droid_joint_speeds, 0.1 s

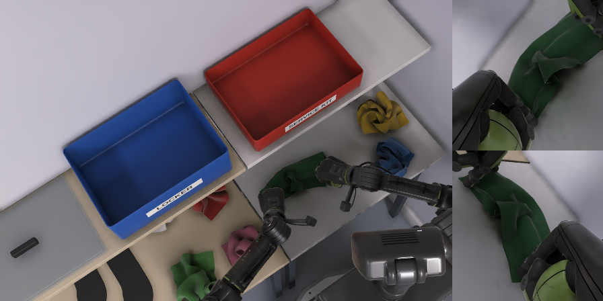R joints 7 37 -33 120 18 -59 22, 419 -141 13, 14 5 -99, 90 41 15, 0, tips 21 44 80, 17 49 125, 7 44 74, -10 40 66, -22 38 60. L joints 43 32 -76 110 14 -60 54, 440 21 14, 12 -6 -99, -87 47 -14, 0, tips 21 -44 81, 17 -48 125, 6 -43 74, -10 -40 66, -23 -39 60. Torso joints 428. Base. Camera -57 321 1932, 36 -13 -92, -55 -83 -10

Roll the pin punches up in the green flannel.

[-0.14, 0.03, 0.12, 0.09, -0.10, -0.07, 0.17, 1.00, 0.000, 0.000, 0.000, 0.000, 0.000, 0.000, 0.000, 0.000, 0.000, 0.000, 0.000, 0.000, 0.000, 0.000, 0.000, -0.13, -0.06, 0.06, 0.11, -0.26, -0.34, 0.26, 1.00, 0.000, 0.000, 0.000, 0.000, 0.000, 0.000, 0.000, 0.000, 0.000, 0.000, 0.000, 0.000, 0.000, 0.000, 0.000, 0.000, 0.000, 0.000, 0.00]
